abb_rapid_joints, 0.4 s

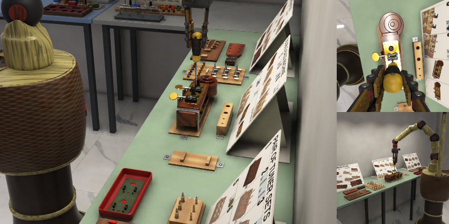R joints 7 7 31 89 0 53 -68, 587 -70 276, 1 0 -100, 87 -50 1, 31. Torso joints 264. Camera 243 -1487 779, 15 87 -47, 98 -17 0
MoveAbsJ [7.4,7.0,30.6,89.0,0.4,52.5,-67.7], vmax, fine, tool0;
g_MoveTo 30.8;
Set_torso [264.0];

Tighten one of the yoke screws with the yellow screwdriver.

MoveAbsJ [7.2,6.8,30.8,89.5,-0.1,51.7,-27.5], vmax, fine, tool0;
g_MoveTo 21.8;
